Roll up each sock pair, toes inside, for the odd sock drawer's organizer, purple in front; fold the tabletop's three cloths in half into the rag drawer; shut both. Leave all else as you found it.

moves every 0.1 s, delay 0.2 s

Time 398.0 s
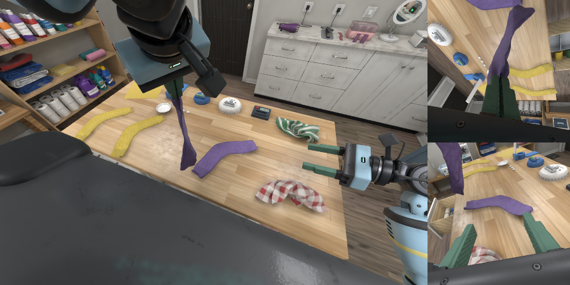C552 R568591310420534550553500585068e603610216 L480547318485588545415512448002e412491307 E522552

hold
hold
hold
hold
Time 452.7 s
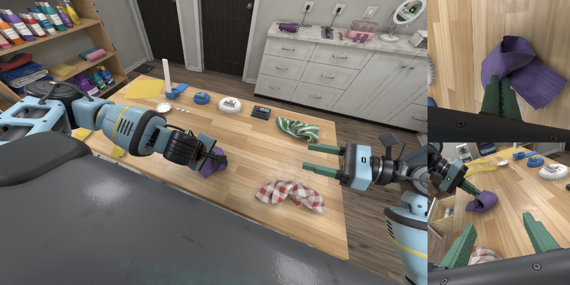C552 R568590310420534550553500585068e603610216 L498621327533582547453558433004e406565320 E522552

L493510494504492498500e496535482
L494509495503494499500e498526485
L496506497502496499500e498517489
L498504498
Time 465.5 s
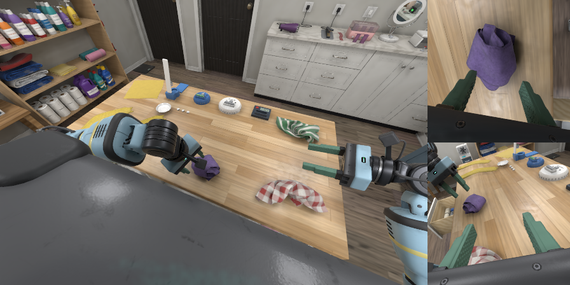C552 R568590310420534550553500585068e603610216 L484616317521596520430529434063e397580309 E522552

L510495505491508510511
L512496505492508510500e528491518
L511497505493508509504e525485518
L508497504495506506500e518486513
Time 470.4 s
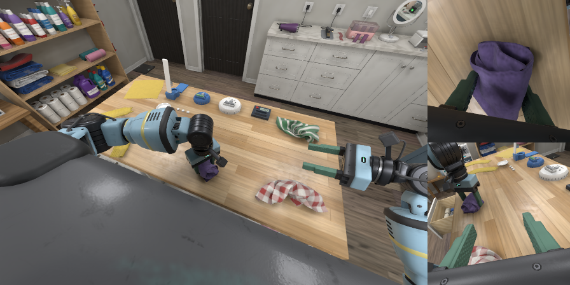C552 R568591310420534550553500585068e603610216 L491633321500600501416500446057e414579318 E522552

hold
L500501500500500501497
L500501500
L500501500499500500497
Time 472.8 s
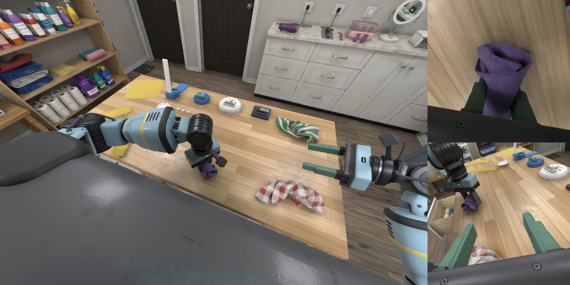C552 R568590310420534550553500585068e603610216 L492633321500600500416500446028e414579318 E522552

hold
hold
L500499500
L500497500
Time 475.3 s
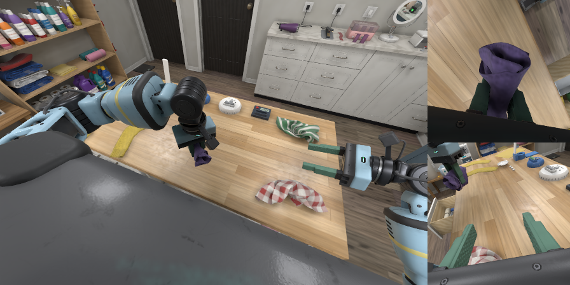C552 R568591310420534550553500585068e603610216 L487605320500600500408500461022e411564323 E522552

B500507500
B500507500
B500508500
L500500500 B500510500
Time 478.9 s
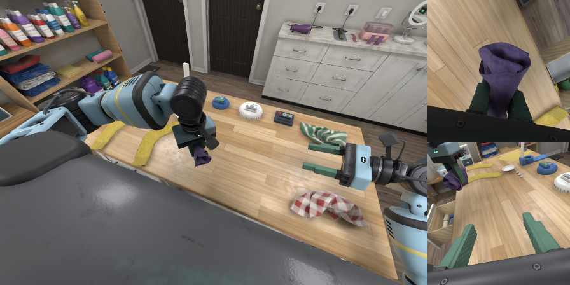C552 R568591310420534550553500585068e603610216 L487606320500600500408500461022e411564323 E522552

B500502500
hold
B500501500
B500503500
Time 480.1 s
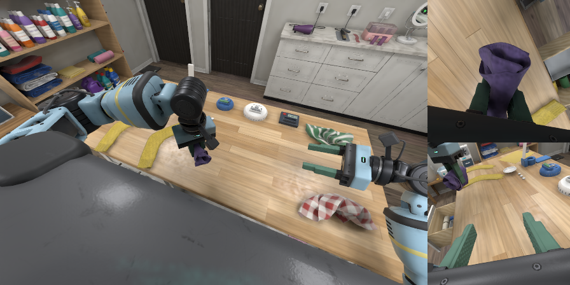C552 R568591310420534550553500585068e603610216 L487606320500600500408500461022e411564323 E522552

B500508500
B500508500
B500507500
B500505500
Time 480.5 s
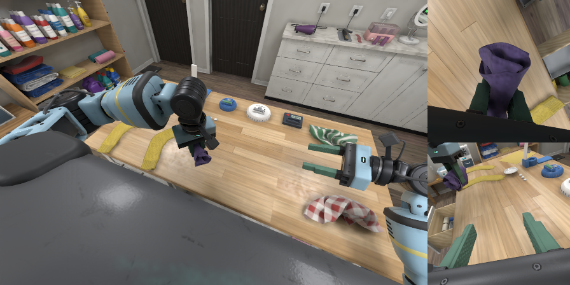C552 R568591310420534550553500585068e603610216 L487606320500600500408500461022e412564323 E522552

hold
hold
hold
hold
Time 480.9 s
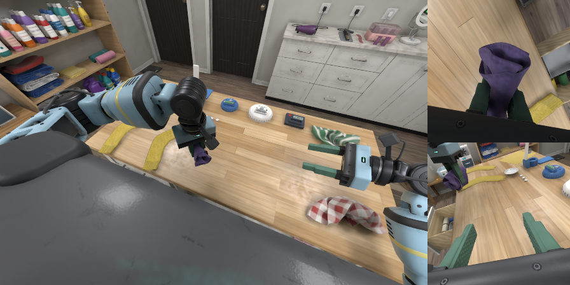C552 R568591310420534550553500585068e603610216 L487606320500600500408500461022e411564323 E522552

hold
L493500500500502500500
L484500500500504500500
L471501500500506500500
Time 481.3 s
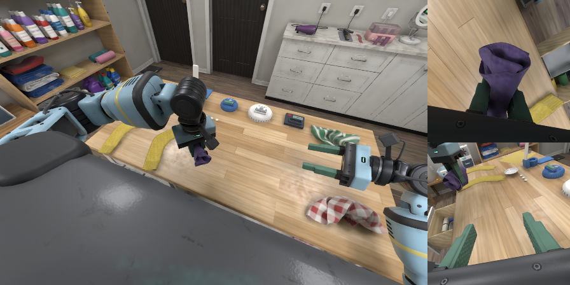C552 R568591310420534550553500585068e603610216 L487606320500600500408500461022e411564323 E522552

L461501500500508500500
L454501501500510500500
L451502501500511500500
L451502500499511500500
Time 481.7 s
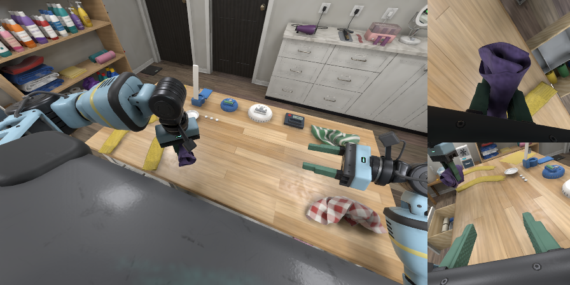C552 R568591310420534550553500585068e603610216 L473606320500600501404500471022e399562318 E522552

L451501500499510500500
L452502499500510501500
L452504497500511501500
L454507493500512500500
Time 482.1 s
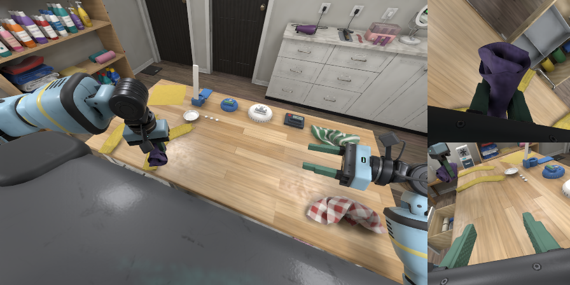C552 R568591310420534550553500585068e603610216 L449607320500600500401500488022e374552299 E522552

L456511489500512500500
L457514484500512501500
L457515482500511501500
L458515481500511500500e487472456
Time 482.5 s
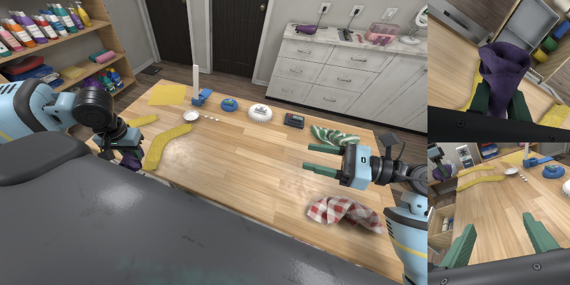C552 R568591310420534550553500585068e603610216 L431610316500600500400500504022e364543284 E522552

L458516481500512500500
L461519481500512500500
L464523482500510500500
L473529483499507500500
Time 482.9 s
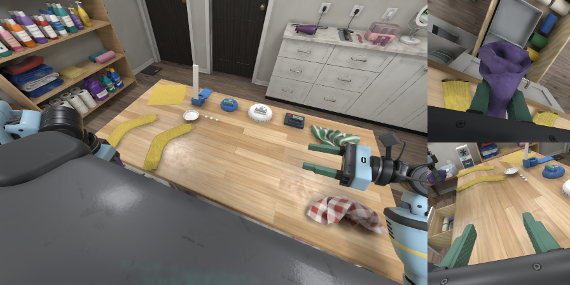C552 R568590310420534550553500585068e603610216 L413617308500600500402500521022e359531266 E522552

L481536484499506500500
L487542485500504501500
L490545485500503501500
L492545485500503500500e500520516
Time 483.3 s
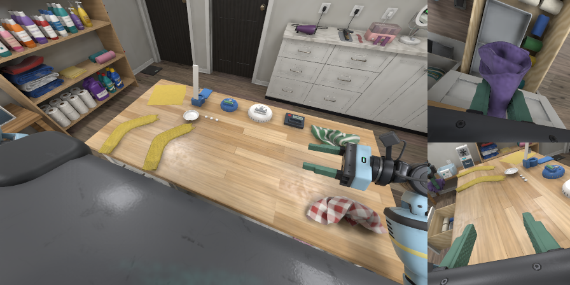C552 R568590310420534550553500585068e603610216 L401634299500600500405500532022e358527262 E522552

L492545485500503500500
L492543486501502500500
L493540487500502500500
L495529491500502500500
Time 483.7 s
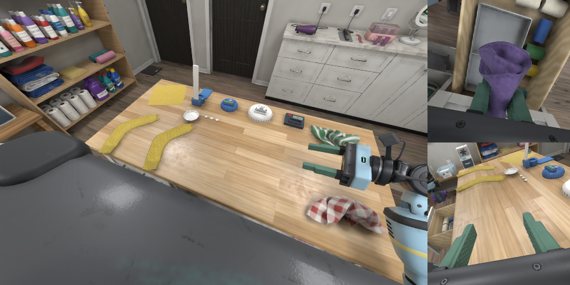C552 R568591310420534550553500585068e603610216 L398654293500600500406500535022e359536270 E522552

L496519494
L498509497
hold
L500500500500501500500
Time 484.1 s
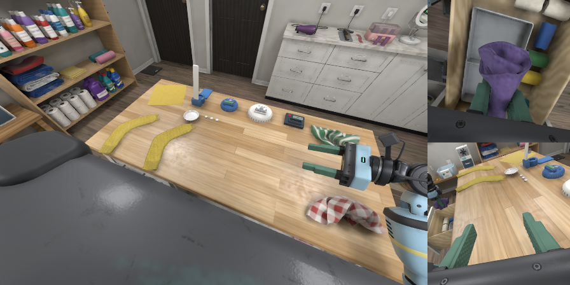C552 R568591310420534550553500585068e603610216 L396663290500600500407500537022e360541274 E522552

hold
hold
E502501
E519508
E549521
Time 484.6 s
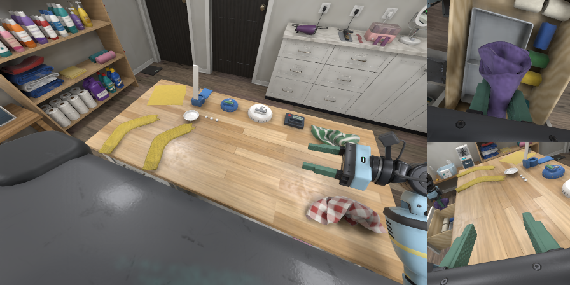C552 R568591310420534550553500585068e603610216 L396663290500600500407500538022e360541274 E522552

E581534
E602543
E603544
E584536
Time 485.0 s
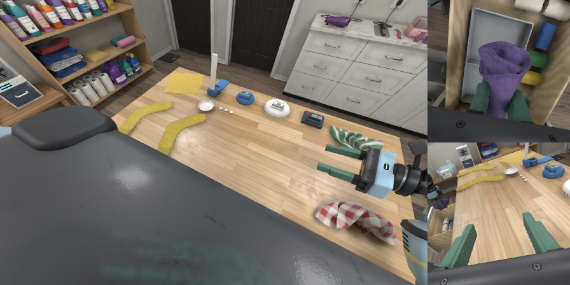C557 R584589295433534566570500571068e597608195 L412661313500600500418500557022e373540305 E535557

hold
hold
hold
hold
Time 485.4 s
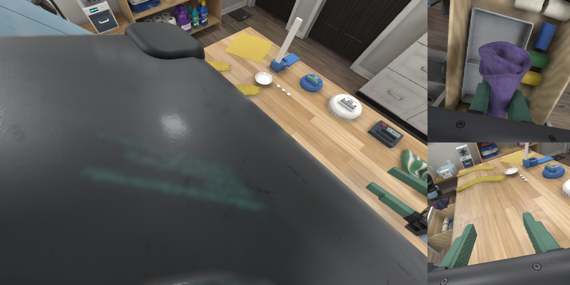C565 R600587266459534584590500544068e579606168 L443659340500600500441500581022e405537346 E554566

hold
hold
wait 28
L500506499
L500514499
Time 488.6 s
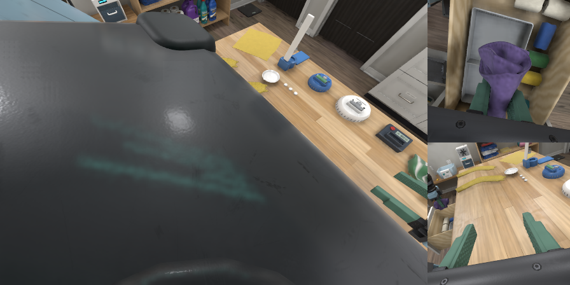C566 R600586265460534585591500542068e578606167 L445659341500600500442500582022e406537348 E555566

L499524499
L499533499
L498539499
L499542499
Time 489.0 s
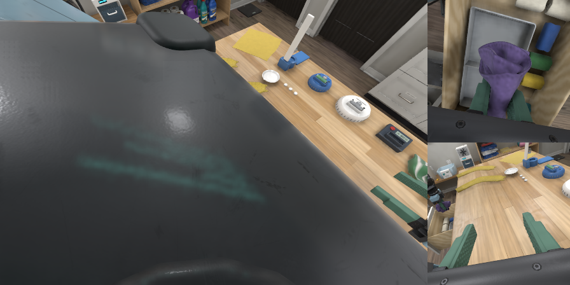C566 R600586265460534585591500542068e578606167 L444669340500600500442500582022e411545351 E555566

L498542498
L499543498
L499542498e521535500
L498542498e521535497
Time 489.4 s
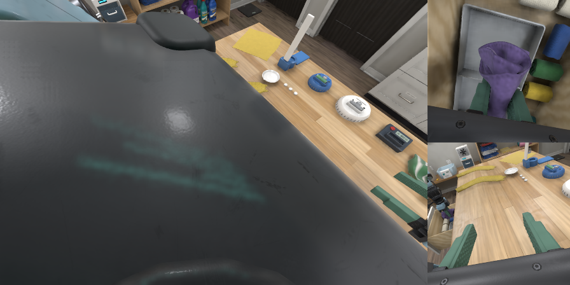C566 R600586265460534585591500542068e578606167 L444688340500600500443500582022e420560353 E555566

L498541499e518535494
L498539498e515534490
L499535499e514531489
L500532500e513529488
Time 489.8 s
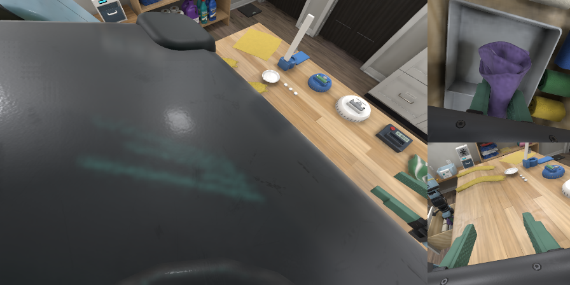C566 R600586265460534585591500542068e578606167 L443704339500600500443500582022e427572352 E555566

L500529500e512526488
L501527500e512525487
L501526500e512524486
L500526500e513524485
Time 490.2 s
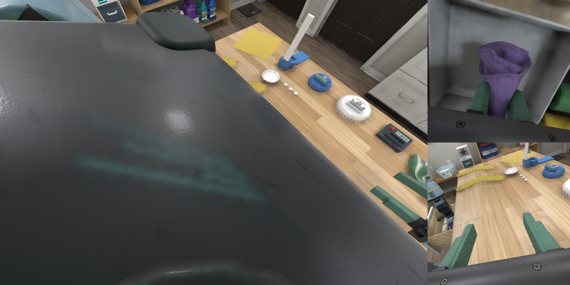C566 R600586265460534585591500542068e578606167 L443719339500600500443500582022e434587345 E555566

L500523501e512521485
L500519501e511518486
L499515500e509514488
L500511499e508511490
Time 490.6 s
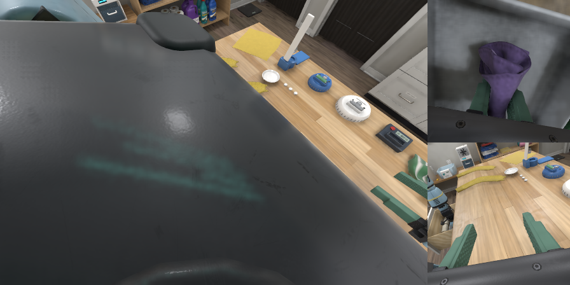C566 R600586265460534585591500542068e578606167 L443729339500600500443500582022e440597339 E555566

L500507500e505507493
L500505500e504505495
Le503504497
L500504500
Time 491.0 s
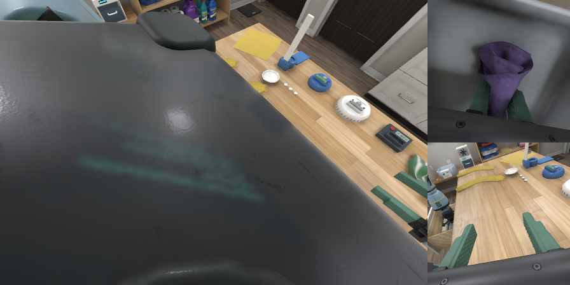C566 R600587265460534585591500542068e578606167 L443732339500600500443500582022e442600337 E555566

hold
hold
L500503500500500500490
L500502499501500500497
L500500500
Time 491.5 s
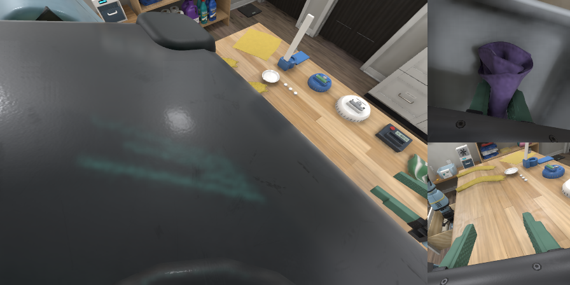C566 R600587265460534585591500542068e578606167 L443732339500600500443500582021e442599337 E555566

L500499500500500500520
L500498500
L500497499500500500527
hold
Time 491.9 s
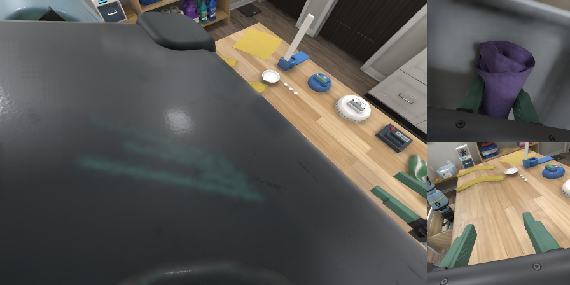C566 R600586265460534585591500542068e578606167 L443731339500600500443500582040e441599337 E555566

hold
hold
L500499500500500500519
L500498500
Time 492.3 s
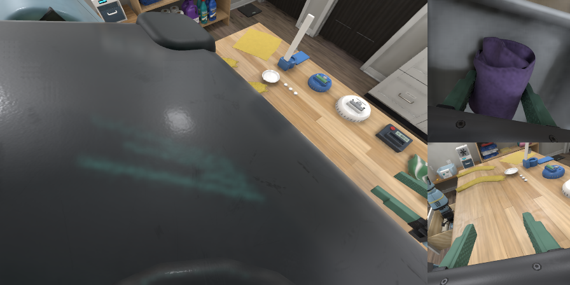C566 R600586265460534585591500542068e578606167 L443731339500600500443500582063e440598337 E555566

L500497500500500500512
L500493500
L500489500
L500485500
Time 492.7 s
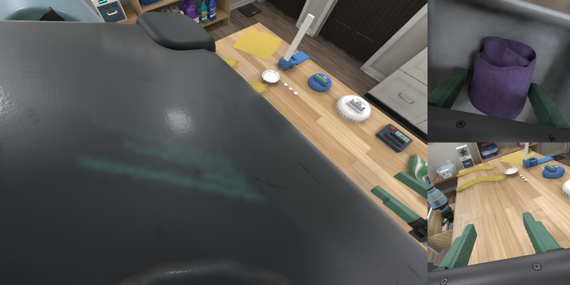C566 R600586265460534585591500542068e578606167 L443729338500600500443500582089e439597339 E555566

L501483500
L500482501e495483513
L500480500e495482513
L500477500e491479513
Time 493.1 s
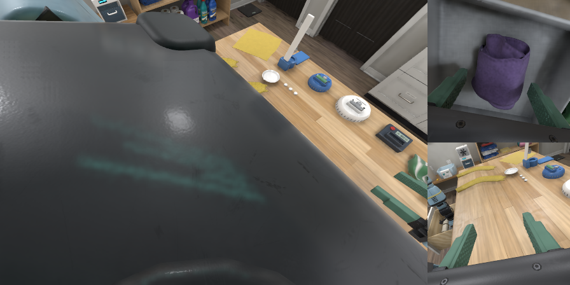C566 R600586265460534585591500542068e578606167 L443722339500600500443500582089e435590344 E555566

L500474500
L500472500
L501472500
L501479500
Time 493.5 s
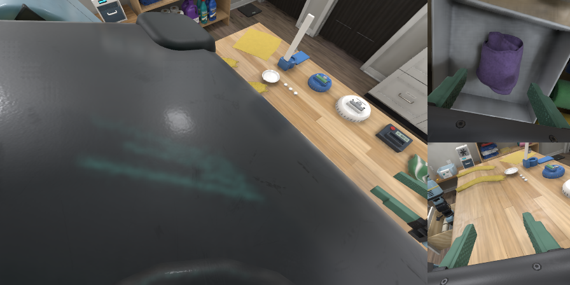C566 R600586265460534585591500543068e578606167 L443710339500600500443500582089e430579349 E555566

L500487500
L500494500
hold
hold
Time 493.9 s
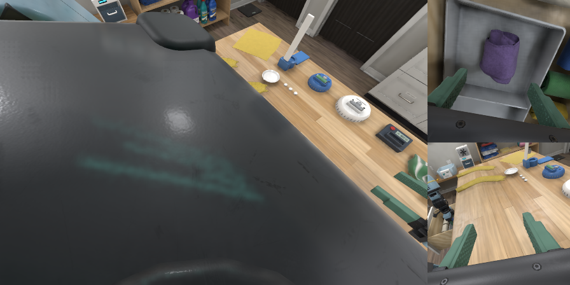C566 R600586265460534585591500542068e578606167 L443704339500600500443500582089e428574351 E555566

E498498
E482485
E454462
E428440
E417431
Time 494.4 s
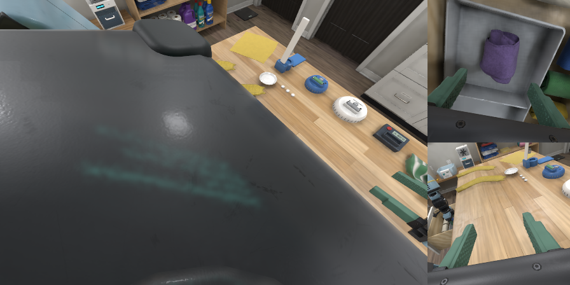C564 R599587268457534583589500546068e581606169 L439704336500600500440500580089e423574348 E553564

E429442
E457464
hold
hold
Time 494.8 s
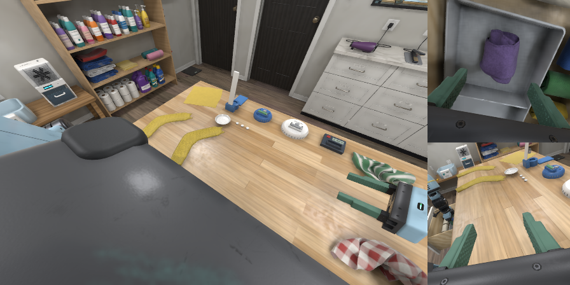C549 R583592293433534566570500571068e597611193 L410709307500600500418500557089e391579313 E534549

hold
hold
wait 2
L500493500500501500500
L500485501500502500496
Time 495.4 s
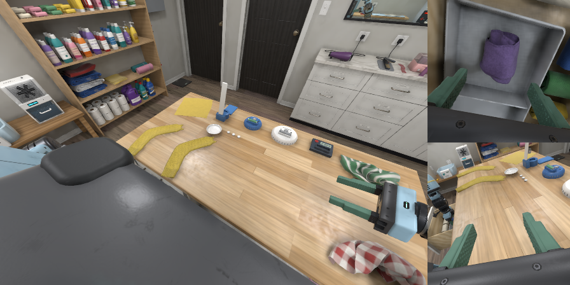C547 R581592296430534563567500574068e599612197 L407710303500600500415500553089e388580309 E532547

L500474502500504500500
L501465502500506500495
L500457502500507500500
L500454501500508500495
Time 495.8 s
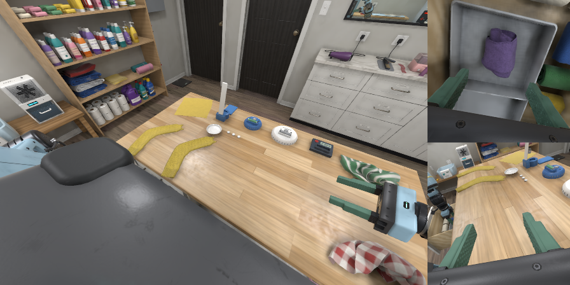C547 R581592296430534563567500574068e599612197 L408699304500600500419500558080e384571309 E532547

L501453502500508500500
L501454502499508500496
L501456502499507500500
L500460502500507500500
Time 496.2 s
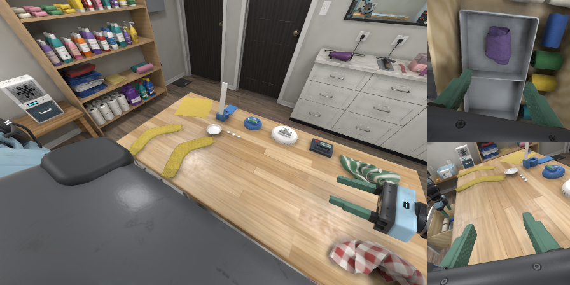C547 R581592296430534563567500574068e599612197 L408679305500600500426500567071e375554304 E532547

L500470501500505500500
L500481501500503500500
L500492501500502500500
hold
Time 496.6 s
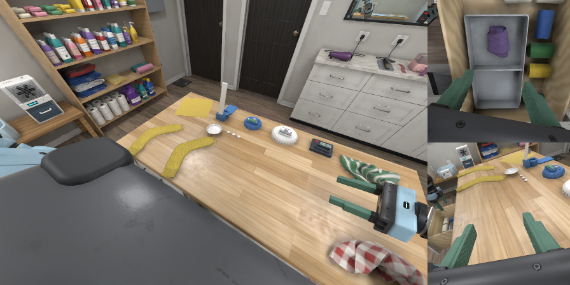C547 R581592296430534563567500574068e599612197 L408665306500600500431500573071e370544297 E532547

L500500500
hold
L500499500500500500496
L501493502500502500500e497497494
L502485505500506500494e495492490
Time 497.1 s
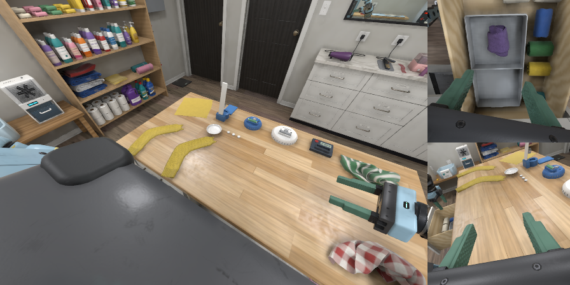C547 R581592296430534563567500574068e599612197 L408665306500600500432500573067e370543297 E532547

L503474509500511500500e493485485
L505464512500515500494
L506458514500517500500
L506455515500518501493
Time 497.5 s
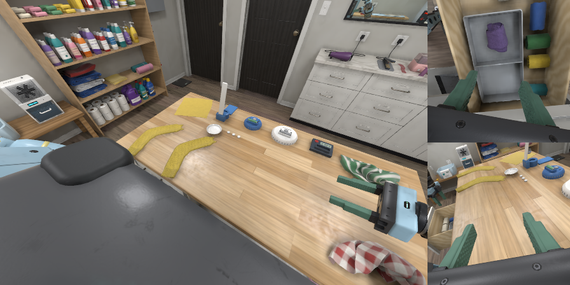C547 R581592296430534563567500574068e599612197 L410654310500600500444500583055e367537291 E532547

L506455516499518501500
L507456516499518500494
L507457517500518500500e497488484
L507460519500518500496
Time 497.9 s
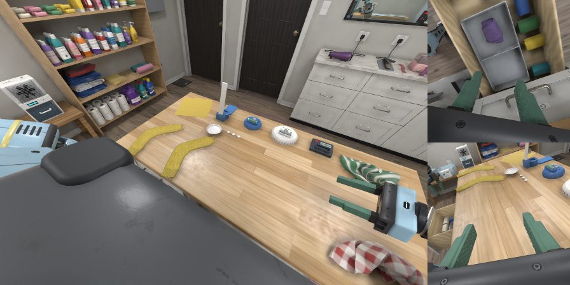C547 R581592296430534563567500574068e599612197 L412634316500600500468500595042e366527283 E532547

L509468523500518500500
L511477528500519500500
L514484533500519500500
L515489535500518500496
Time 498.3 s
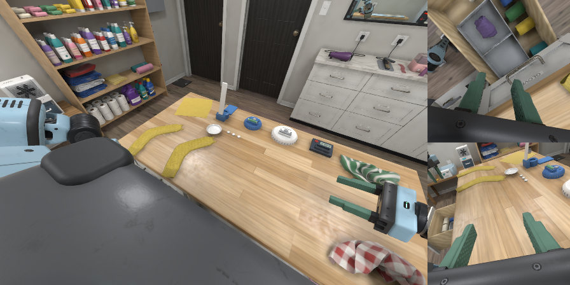C547 R581592296430534563567500574068e599612197 L416621325500600500492500600038e365526281 E532547

L515491535500518500500
L514491535500518500500
L514491535500518500500
L515491535501518500497
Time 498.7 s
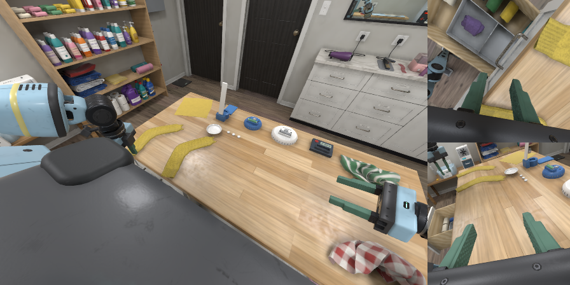C547 R581592296430534563567500574068e599612197 L422616341500600500523500597034e368534293 E532547

L514491535501518500500
L514491535500518501500
L515491535500518501500
L515492535501518500497
